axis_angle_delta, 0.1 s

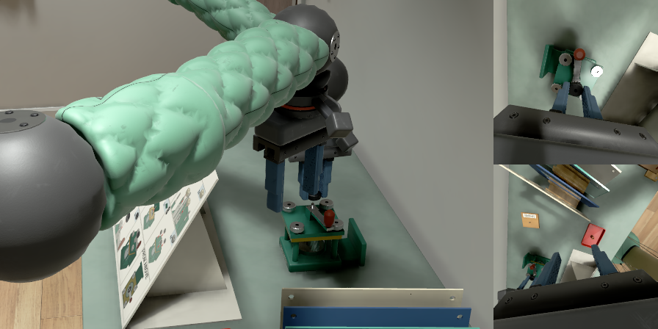R 789 -111 312, 0 0 -100, -77 -64 0, 58. L 873 199 138, 0 0 -100, -98 -21 0, 25. Camera 647 -1041 845, 8 88 -46, 100 -7 2

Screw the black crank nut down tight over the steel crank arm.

right position: 0.0 0.0 0.0
left position: 0.0 0.0 -0.5; gripper: 1.5
